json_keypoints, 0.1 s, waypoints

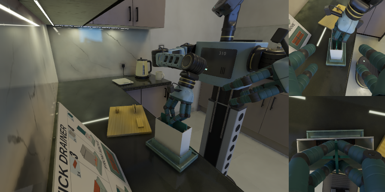R 503 111 151, 36 2 -93, 10 -99 2, 0, tips 19 -8 130, 19 6 130, -19 7 129, -19 -7 129. L 475 295 320, 14 -81 -57, -99 -17 0, 66, tips 19 41 131, 19 -41 131, -19 -41 131, -19 41 131. Base. Camera 861 458 437, -51 -78 -36, -84 54 1
{"right": {"points": [459.9, 108.8, 262.8, 502.5, 120.8, 150.8, 504.5, 100.9, 151.2], "thumb": [18.5, -7.8, 129.9], "index": [18.6, 5.9, 130.4], "middle": [-18.6, 7.2, 128.7], "ring": [-18.6, -7.1, 128.7]}, "left": {"points": [458.4, 391.6, 388.5, 432.6, 287.3, 319.8, 517.4, 301.8, 319.9], "thumb": [18.6, 41.4, 130.8], "index": [18.6, -40.8, 130.9], "middle": [-18.6, -41.1, 131.1], "ring": [-18.6, 41.1, 130.9]}, "base": [0.0, 0.0, 0.000]}

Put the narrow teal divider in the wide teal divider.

{"right": {"points": [459.4, 109.1, 263.6, 501.8, 122.0, 151.5, 504.1, 100.2, 152.0], "thumb": [18.5, -10.8, 130.2], "index": [18.6, 8.9, 130.6], "middle": [-18.6, 10.1, 128.9], "ring": [-18.6, -10.0, 128.9]}, "left": {"points": [459.0, 390.8, 389.7, 432.2, 287.4, 319.8, 518.0, 301.9, 319.7], "thumb": [18.6, 41.5, 130.8], "index": [18.6, -41.3, 130.9], "middle": [-18.6, -41.6, 131.1], "ring": [-18.6, 41.4, 130.9]}, "base": [0.1, 0.3, 0.000]}
